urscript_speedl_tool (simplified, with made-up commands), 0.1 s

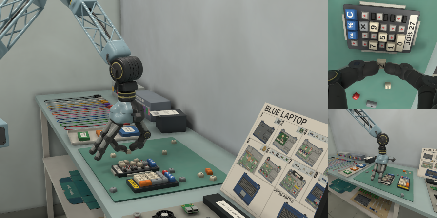R -125 502 1479, -1 100 1, -92 0 -40, 9, tips 0 -19 158, 30 112 167, 0 13 160, -30 114 166. Camera 561, 0 24 97, 100 1 0

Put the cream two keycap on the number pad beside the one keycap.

speedl(in_tool([0.127, 0.050, 0.028, 0.00, 0.00, 0.00]), a=5)
rq_move(255)
set_thumb([0.000, 0.000, 0.000])
set_index([0.000, 0.000, 0.000])
set_middle([0.000, 0.000, 0.000])
set_ring([0.000, 0.000, 0.000])
